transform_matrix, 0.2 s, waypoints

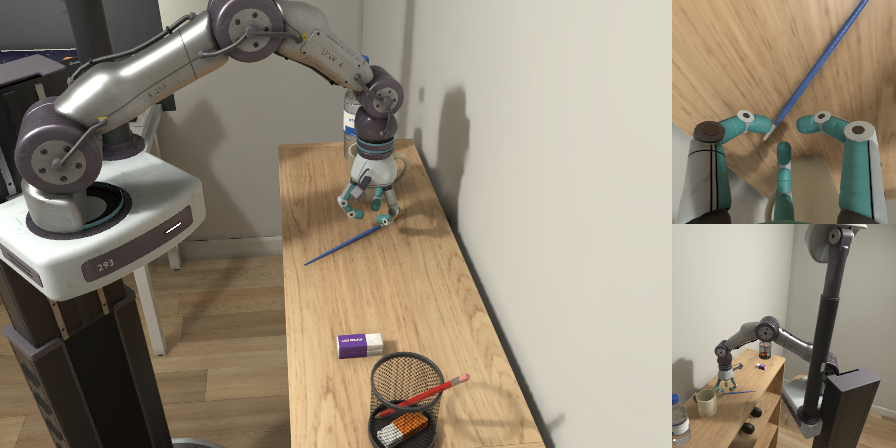R 305 383 1085, 0 0 -100, -98 17 0, 27, tips 0 -20 112, 18 10 111, -18 10 111. Camera 798 -318 1679, -52 63 -58, 77 63 0
matrix: -0.173 -0.985 -0.001 0.305 -0.985 0.173 -0.004 0.383 0.004 0.000 -1.000 1.085; gripper: 0.027; thumb: 0.000 -0.020 0.112; index: 0.018 0.010 0.111; middle: -0.018 0.010 0.111

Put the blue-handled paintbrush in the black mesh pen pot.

matrix: -0.179 -0.984 0.003 0.301 -0.984 0.179 0.005 0.386 -0.005 -0.002 -1.000 1.049; gripper: 0.028; thumb: 0.000 -0.021 0.112; index: 0.018 0.011 0.111; middle: -0.017 0.010 0.111
